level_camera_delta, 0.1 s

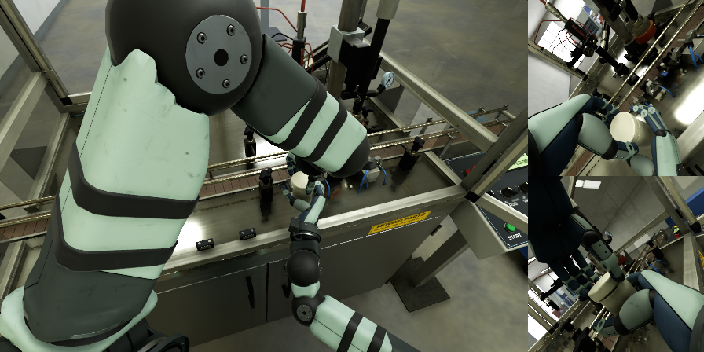R 79 490 414, -48 -4 88, 88 0 48, 57, tips 13 5 104, 18 74 105, 3 75 105, -10 75 102. L 90 450 395, 1 100 0, 22 -1 -98, 49, tips 12 -6 104, 17 -68 105, 4 -68 105, -10 -63 102. Camera 624, 0 74 67, 100 0 0

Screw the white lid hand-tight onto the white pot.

R496500507500500500491t500505500i500495500m500495500r500495500 L500500500500500500485t500490500i500506500m500504500r500500500
